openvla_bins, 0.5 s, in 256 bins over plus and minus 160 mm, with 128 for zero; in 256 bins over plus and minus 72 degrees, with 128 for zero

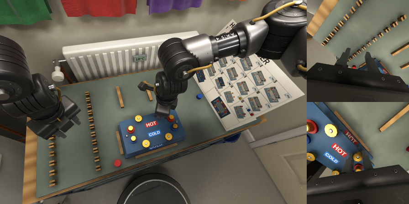R 25 43 592, -12 47 87, 18 -86 49, 25. L -272 85 472, -12 48 87, 59 -68 45, 46. Base. Camera 638, 12 -47 -87

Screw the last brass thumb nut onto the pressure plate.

127 128 128 121 158 183 0 128 128 128 128 128 128 106 128 128 128
